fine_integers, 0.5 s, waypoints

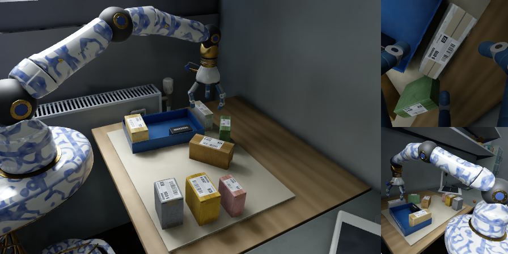R 686 7 112, 1 1 -100, 97 -23 0, 99, tips 0 -57 146, 50 29 147, -50 29 147. Base. Camera 6 -757 636, 53 66 -53, 79 -61 2
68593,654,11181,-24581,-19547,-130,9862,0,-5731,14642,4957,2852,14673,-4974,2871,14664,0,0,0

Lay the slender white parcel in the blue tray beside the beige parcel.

68546,664,7958,-24606,-19566,-143,5984,0,-4109,14643,2923,1703,14676,-3040,1723,14667,-14,5,1
